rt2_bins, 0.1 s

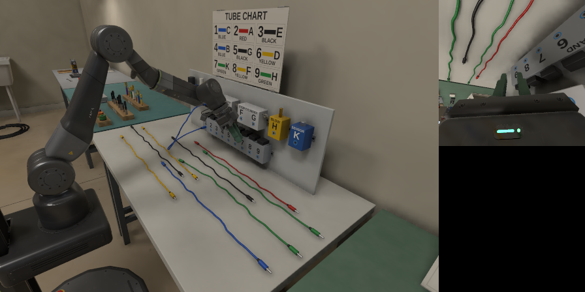R 702 -144 1008, 36 -42 -83, 76 65 0, 22. Base. Camera 106 -821 1422, 53 72 -45, 81 -59 1

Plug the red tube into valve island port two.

0 127 109 122 129 127 116 205 128 128 128
